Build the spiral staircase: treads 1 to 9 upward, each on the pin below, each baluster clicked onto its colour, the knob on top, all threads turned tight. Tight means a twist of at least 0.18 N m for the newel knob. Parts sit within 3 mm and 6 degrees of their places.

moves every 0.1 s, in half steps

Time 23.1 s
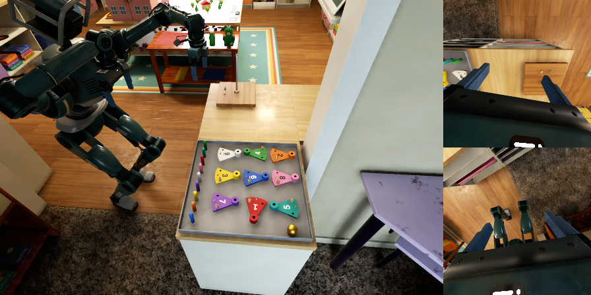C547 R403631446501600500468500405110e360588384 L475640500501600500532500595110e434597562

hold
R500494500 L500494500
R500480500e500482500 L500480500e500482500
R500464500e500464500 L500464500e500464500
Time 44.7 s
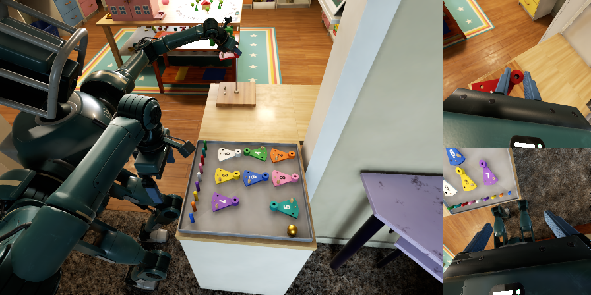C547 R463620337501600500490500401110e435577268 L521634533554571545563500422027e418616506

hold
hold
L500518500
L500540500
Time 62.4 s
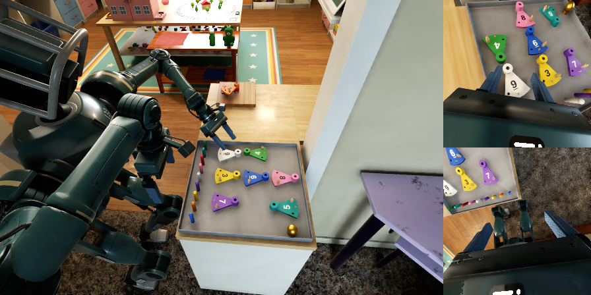C547 R463620337501600500490500401110e435577268 L506677417557571458441500419061e433625501

L497510405500530500500
L497510425500524500500
L497506450500518500500
L497504470500510500500
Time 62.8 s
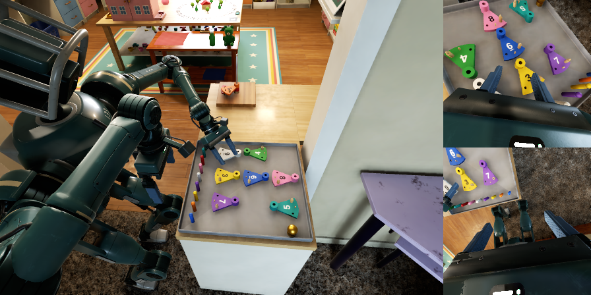C547 R463620337501600500490500401110e435577268 L506679400548571449427500432061e445629494

L498500487
L500500497500502500500
hold
hold
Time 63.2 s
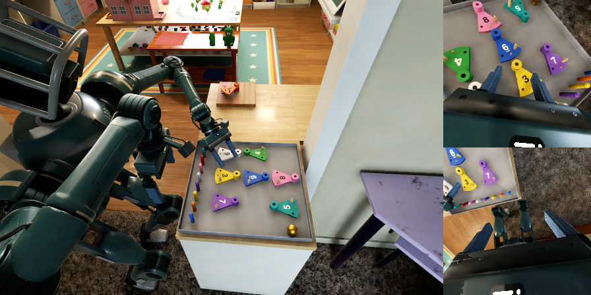C547 R463620337501600500490500401110e435577268 L506679398547571448425500433061e446630493

hold
L507510492498500501494
L515522484498500501484
L522536476
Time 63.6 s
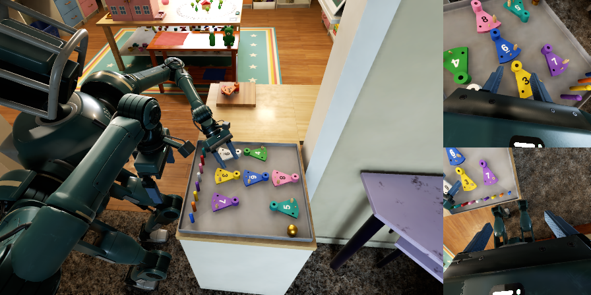C547 R463620337501600500490500401110e435577268 L507681397546571447425499434052e448631492

L527540473502502499490
L524536472e530516470
L521530477499500498500
L515522484
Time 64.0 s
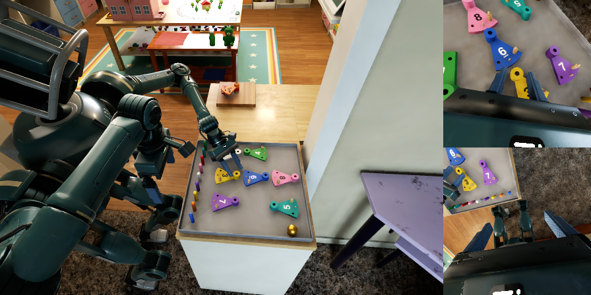C547 R463620337501600500490500401110e435577268 L512689391546571447425500434042e453635486

L508514491
L505504496
hold
L500500500
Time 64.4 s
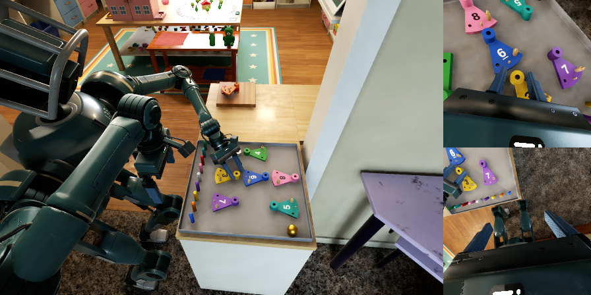C547 R463620337501600500490500401110e435577268 L514691390547570447425500434042e454637485

L500500500500500500460
L500500500500500500460
L500500500500500500463
hold
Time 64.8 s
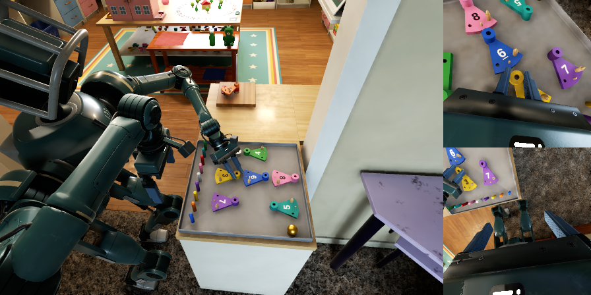C547 R463620337501600500490500401110e435577268 L514691390547570447425500434027e454637485

hold
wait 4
L500482500
L500460500
L500434503
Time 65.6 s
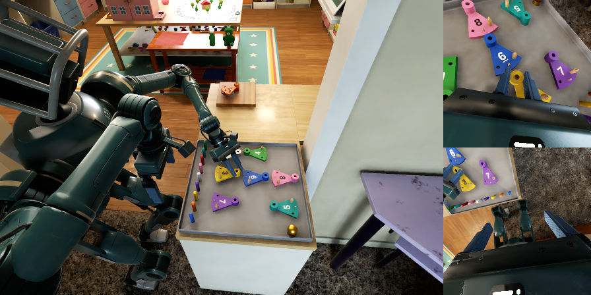C547 R463620337501600500490500401110e435577268 L514685390547570447425500434027e454635485

L500420510501498502500
L501424534501490502500
L500436560500482500500e464462539
L500450584500476500500e449466545
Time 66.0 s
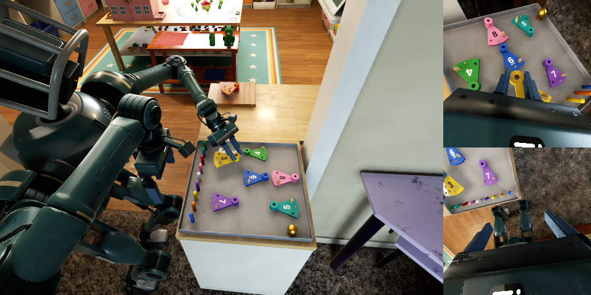C547 R463620337501600500490500401110e435577268 L514670399551571451431500427027e450628490

L501460602500472500500e436472548
L501462612500468500500e427476546
L499462613500468500500e423474544
L499464610500468500500
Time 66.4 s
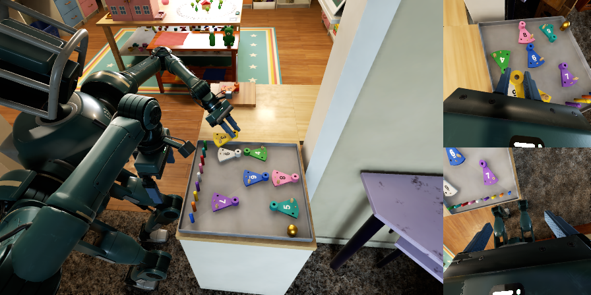C547 R463620337501600500490500401110e435577268 L513662423561571464450500414027e435622501

L499464610500468500500
L501462612501468502500
L499462613503468500500
L501464612502468499500
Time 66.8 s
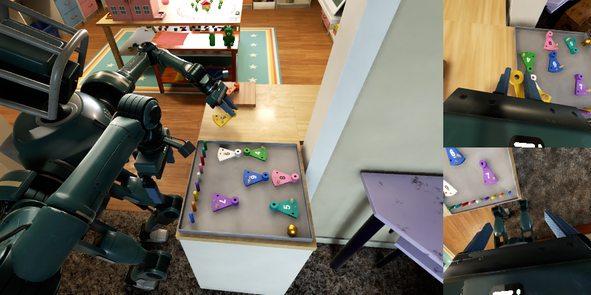C547 R463620337501600500490500401110e435577268 L513654447568571480471500404027e420618506

L501462612500468500500
L501462612500468500500
L501462612500468500500
L499464613500468500500
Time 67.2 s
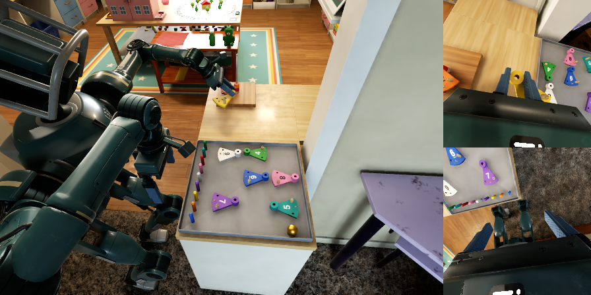C547 R463620337501600500490500401110e435577268 L513646468570571494492499400027e409616508

L499462613501468502500
L499462613503468500500
L499462613502468499500
L498462611502468499500
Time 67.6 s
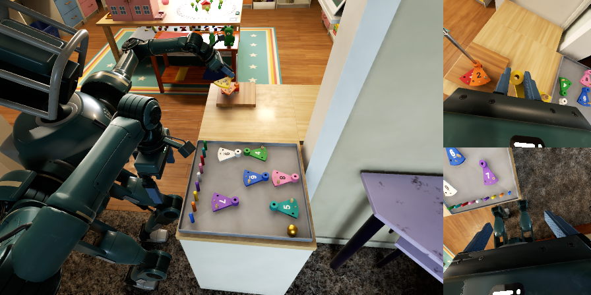C547 R463620337501600500490500401110e435577268 L512637495570571513518500402027e404615508

L498462611500466500500
L499464610500468500500
L500466604500470500500
L498470588502474499500
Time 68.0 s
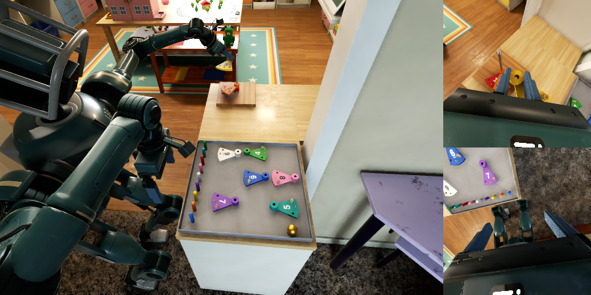C547 R463620337501600500490500401110e435577268 L512630518565571528540499408027e405615508

L498474571502478499500
L499482548501486502500
L500490530501492502500
L501496512502496499500
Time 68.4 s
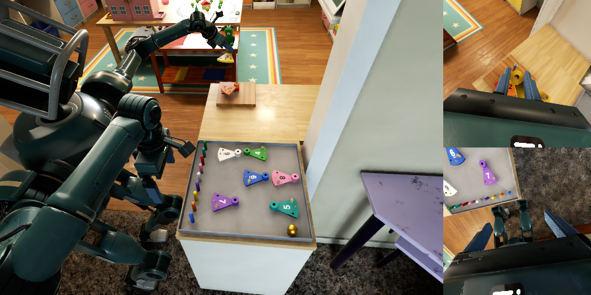C547 R463620337501600500490500401110e435577268 L512627528561571534549500413027e408615508

L500498503
L500500500
hold
hold
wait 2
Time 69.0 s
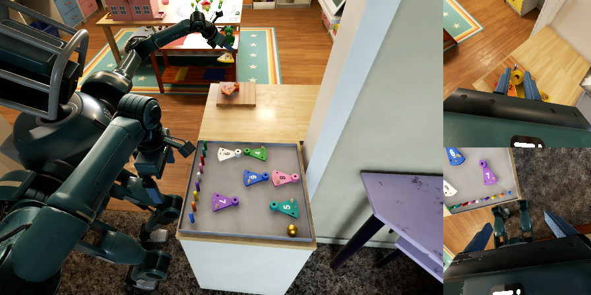C547 R463620337501600500490500401110e435577268 L512627528562571535549500413027e407615508

L513500508
L529502516
L541504522500502500500
L543506525
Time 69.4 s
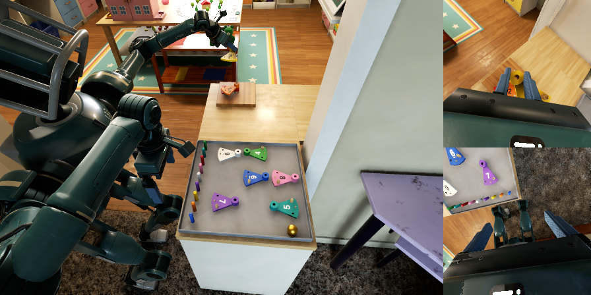C547 R463620337501600500490500401110e435577268 L517627530562571534548500412027e413616507

L530514517500502500500
L513520508
L501522502
L499520498
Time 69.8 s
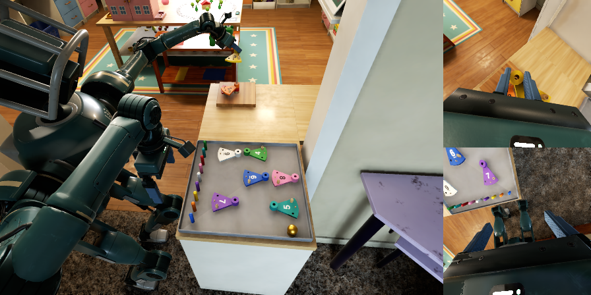C547 R463620337501600500490500401110e435577268 L521631533562571534547500412027e416616507

L500518500
L500514500
L500508500
hold
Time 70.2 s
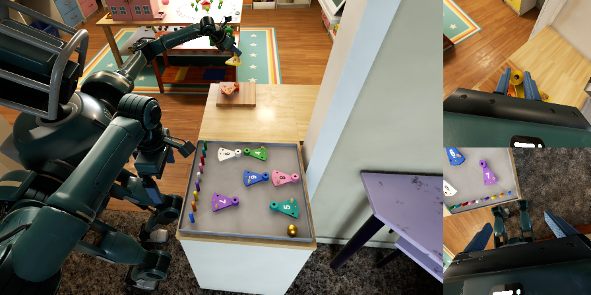C547 R463620337501600500490500401110e435577268 L521634533562571534548500412027e415616507

hold
hold
L500518500
L500538500
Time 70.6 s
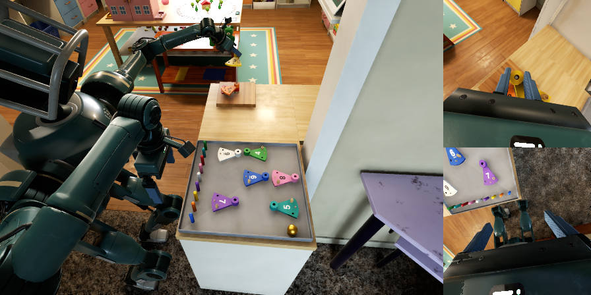C547 R463620337501600500490500401110e435577268 L521636533562571534548500412027e415616507

L500562500
L500578500
L500588500
L500588500
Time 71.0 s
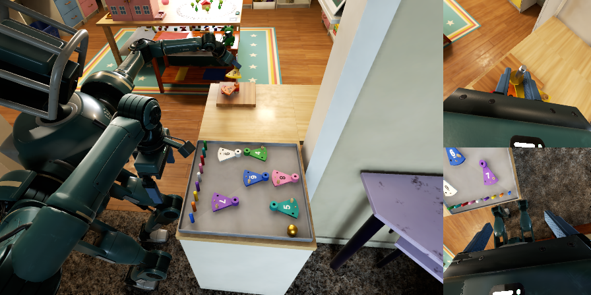C547 R463620337501600500490500401110e435577268 L521653533562571534547500412027e412616507

L500584500
L499580498
L499562498
L500542500
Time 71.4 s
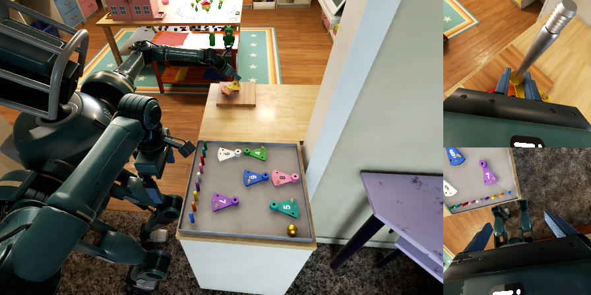C547 R463620337501600500490500401110e435577268 L521668533562571534547500412027e413617507

L500524500
L500514500
L500506500
hold
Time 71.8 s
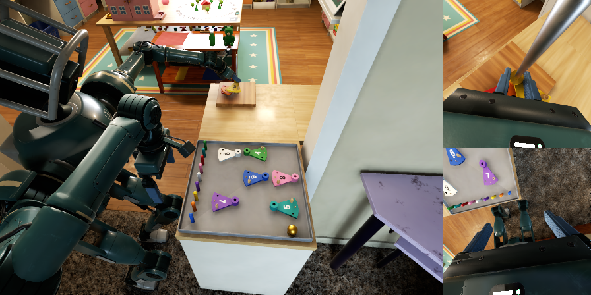C547 R463620337501600500490500401110e435577268 L521671533562571534547500412027e413618507

hold
L500500500500500500513
hold
hold
hold
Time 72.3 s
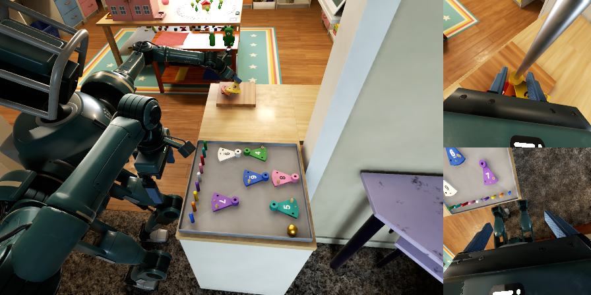C547 R463620337501600500490500401110e435577268 L521671533562571534547500412040e413618507

hold
hold
L493486498
L486470491500500500506
L470456483
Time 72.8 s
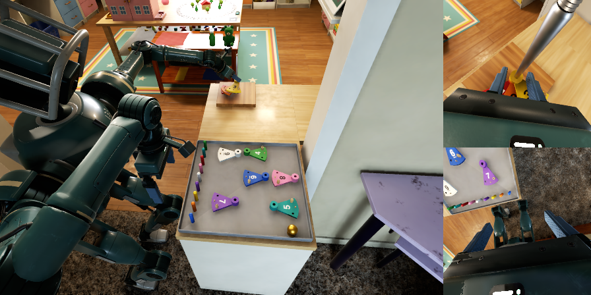C547 R463620337501600500490500401110e435577268 L520668532562571534547500412044e411617508

L455454473500500500506
L457460459
L467472442500498503500
L484490422496496505500
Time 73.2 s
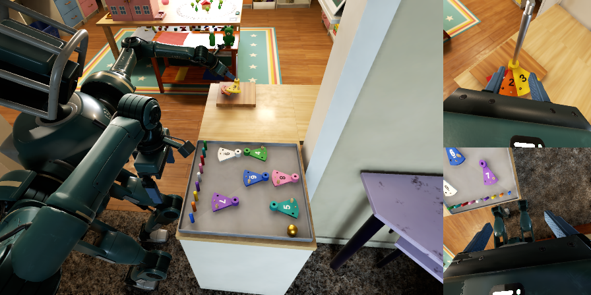C547 R463620337501600500490500401110e435577268 L511660523562571534548501412050e403613508

L500506406496496505500
L507518392496496508500
L512522389496496508504
L512522389496496508500
